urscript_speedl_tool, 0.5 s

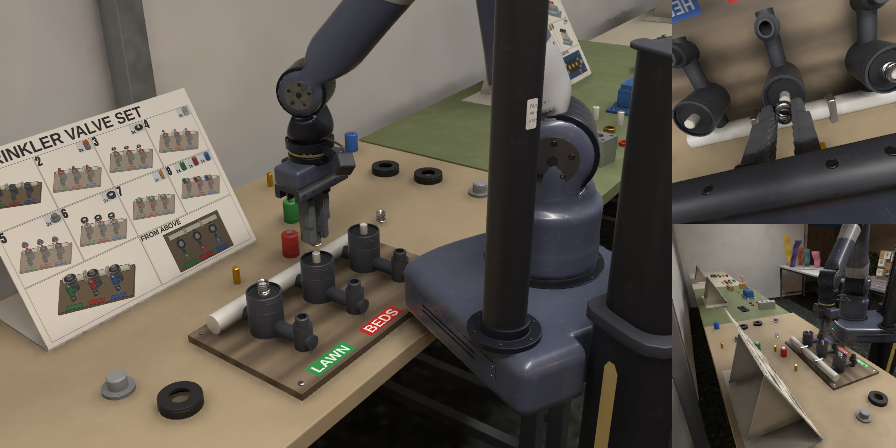R -56 523 1032, 0 100 0, -62 0 -78, 17. Base. Camera 646, -2 44 90, 100 5 0

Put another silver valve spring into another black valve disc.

speedl(in_tool([-0.001, 0.002, 0.022, 0.00, 0.00, 0.00]), a=5)
rq_move(225)
set_base([0.000, 0.000, 0.000])
